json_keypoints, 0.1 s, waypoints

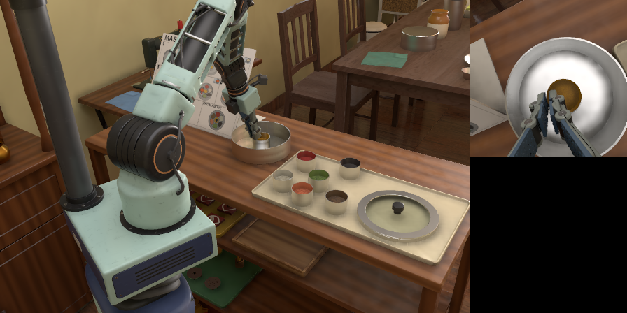R 515 373 903, 33 10 -94, 18 -98 -4, 5. Base. Camera -225 -736 1617, 44 74 -51, 84 -54 -6
{"arm": {"points": [475.6, 361.4, 1015.9, 513.1, 385.6, 903.8, 517.5, 361.2, 902.7]}, "base": [0.0, 0.0, 0.000]}

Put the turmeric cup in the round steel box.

{"arm": {"points": [475.4, 361.6, 1016.2, 511.5, 394.3, 904.5, 518.8, 352.6, 902.7]}, "base": [0.3, 0.6, 0.000]}
